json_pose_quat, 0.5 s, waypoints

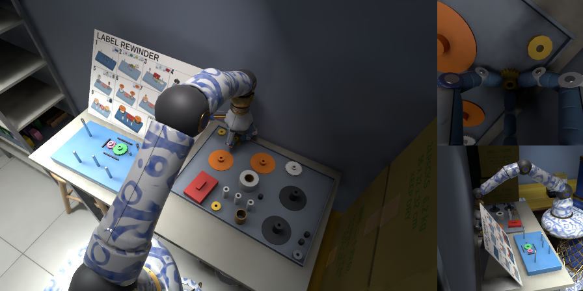R 593 -206 17, 0 -1 -100, 92 -38 0, 24, tips 0 -20 132, 18 10 132, -18 10 132. Camera -12 -192 756, 61 5 -79, 12 -99 4
{"arm": {"position": [0.593, -0.206, 0.017], "rotation": [0.004, 0.831, 0.557, -0.003], "gripper": 0.024, "thumb": [0.000, -0.020, 0.132], "index": [0.018, 0.010, 0.132], "middle": [-0.018, 0.010, 0.132]}}

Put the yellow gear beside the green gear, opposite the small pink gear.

{"arm": {"position": [0.593, -0.206, 0.014], "gripper": 0.000, "thumb": [0.000, -0.012, 0.132], "index": [0.010, 0.006, 0.133], "middle": [-0.010, 0.005, 0.132]}}
